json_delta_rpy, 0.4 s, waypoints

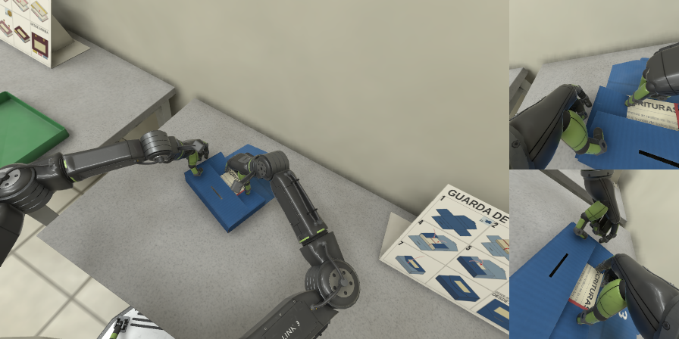R 561 -224 42, -2 -3 -100, 67 74 -3, 63, tips 15 -6 124, 15 100 125, 6 44 74, -10 40 66, -22 39 60. L 600 -109 38, -11 -39 -92, -99 10 8, 28, tips 17 -18 106, 16 -77 108, 6 -44 75, -10 -40 66, -21 -39 60. Base. Camera 144 -224 751, 55 -6 -83, 11 -98 14

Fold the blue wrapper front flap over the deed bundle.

{"right": {"position": {"x": 5.5, "y": -8.9, "z": 21.6}, "rotation": {"roll": 0.2, "pitch": 0.1, "yaw": -1.5}, "grip": 0.53, "thumb": {"thumb_x": 0.2, "thumb_y": 10.3, "thumb_z": 1.7}, "index": {"index_x": 0.0, "index_y": -6.5, "index_z": 0.9}, "middle": {"middle_x": 0.0, "middle_y": 0.0, "middle_z": -1.0}, "ring": {"ring_x": 0.0, "ring_y": 0.0, "ring_z": -1.0}, "little": {"little_x": 1.0, "little_y": 0.0, "little_z": -1.0}}, "left": {"position": {"x": -0.1, "y": 0.0, "z": -14.8}, "rotation": {"roll": 0.5, "pitch": -0.2, "yaw": 0.0}, "thumb": {"thumb_x": -4.9, "thumb_y": 1.0, "thumb_z": 0.0}, "index": {"index_x": -0.1, "index_y": 0.1, "index_z": -0.1}, "middle": {"middle_x": 0.0, "middle_y": 0.0, "middle_z": -0.4}, "little": {"little_x": 0.2, "little_y": 0.0, "little_z": 0.1}}}
